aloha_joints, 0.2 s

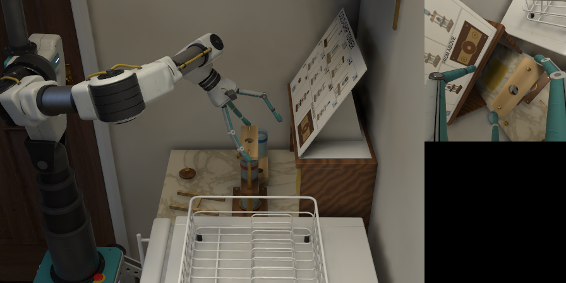R joints 114 34 -105 104 -115 70 77, 669 -62 288, 66 0 -75, -75 -1 -66, 167, tips 0 -58 200, 92 53 195, -92 53 195. Torso joints 323. Base. Camera 648 -1399 1134, -8 83 -55, 100 6 -4
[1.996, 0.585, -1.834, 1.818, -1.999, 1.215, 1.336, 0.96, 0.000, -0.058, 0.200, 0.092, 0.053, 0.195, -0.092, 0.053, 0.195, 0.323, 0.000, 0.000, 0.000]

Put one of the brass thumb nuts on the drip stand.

[2.054, 0.582, -1.818, 1.865, -1.949, 1.261, 1.359, 0.77, 0.000, -0.046, 0.200, 0.077, 0.044, 0.200, -0.077, 0.045, 0.200, 0.324, 0.000, 0.000, 0.000]
